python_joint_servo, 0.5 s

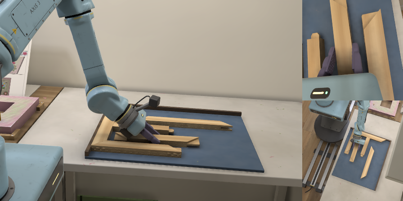R joints -79 55 -19 119 -121 39 -11, 391 389 25, 77 1 -64, 2 -100 0, 35. Torso joints 542. Camera 393 -577 483, -2 94 -33, 100 4 5
arm.servo_j([-1.384, 0.968, -0.324, 2.081, -2.111, 0.683, -0.193])
arm.gripper.move(0.035)
torso.move(0.542)

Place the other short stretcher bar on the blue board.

arm.servo_j([-1.421, 0.907, -0.351, 2.023, -1.905, 0.634, -0.403])
arm.gripper.move(0.000)
